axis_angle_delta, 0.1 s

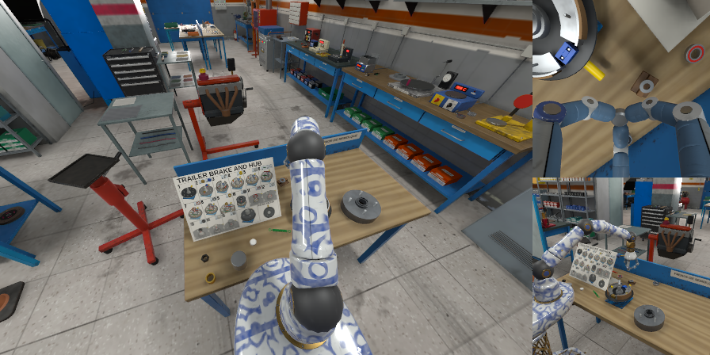R 607 -215 993, 3 3 -100, 96 27 4, 14, tips 0 -16 131, 12 7 132, -13 7 131. Base. Head -18 46. Camera 17 127 1615, 66 -21 -72, -30 -95 0

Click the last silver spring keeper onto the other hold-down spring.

gripper: 0.0; thumb: 0.0 0.7 -0.4; index: -1.0 -0.7 -0.7; middle: 0.9 -0.7 -0.7
head: -0.3 -0.1
